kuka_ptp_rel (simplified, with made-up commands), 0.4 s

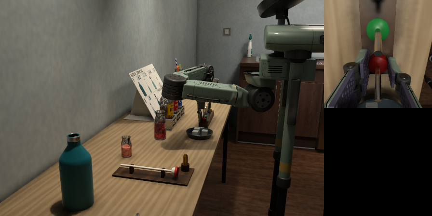R joints -24 97 82 132 -101 -91 -17, 484 -239 50, -1 0 -100, -100 2 1, 27. Torso joints 612. Base. Camera 257 1450 558, 25 -93 -26, -97 -26 0

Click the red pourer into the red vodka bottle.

PTP_REL {A1 0.04, A2 1.00, A3 -2.64, A4 -0.64, A5 -2.47, A6 -1.41, A7 0.14}
GRIP(0.7)
